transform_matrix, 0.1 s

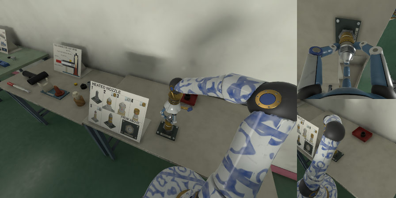R 470 124 149, 1 1 -100, -81 58 0, 39, tips 0 -27 146, 25 13 146, -23 14 146. Base. Camera 20 167 752, 69 14 -71, 20 -98 0
matrix: -0.585 -0.811 0.006 0.470 -0.811 0.585 0.006 0.124 -0.009 -0.001 -1.000 0.149; gripper: 0.039; thumb: 0.000 -0.027 0.146; index: 0.025 0.013 0.146; middle: -0.023 0.014 0.146
base: 0.000 0.000 0.000

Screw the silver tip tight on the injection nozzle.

matrix: -0.889 -0.457 0.004 0.469 -0.457 0.889 0.007 0.124 -0.007 0.004 -1.000 0.150; gripper: 0.024; thumb: 0.000 0.005 0.128; index: -0.015 -0.008 0.117; middle: 0.014 -0.009 0.118
